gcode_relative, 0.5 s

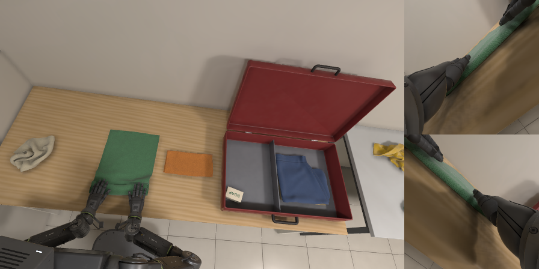R 363 -106 757, 44 5 -90, 89 8 44, 24, tips 46 87 62, 22 119 83, 4 129 86, -15 122 82, -33 101 74. L 362 71 756, 44 -3 -90, -90 8 -44, 24, tips 47 -87 62, 22 -120 81, 4 -129 86, -15 -122 82, -33 -101 74. Base. Camera 180 -328 1965, 45 -7 -89, 7 -99 12

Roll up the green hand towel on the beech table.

T1 G91 G1 X0.1 Y-0.2 Z50.7 A0.0 B0.0 C0.0 S23.7
T1 M100 (index) 0.7 0.5 -0.3
T2 G91 G1 X0.5 Y0.1 Z51.3
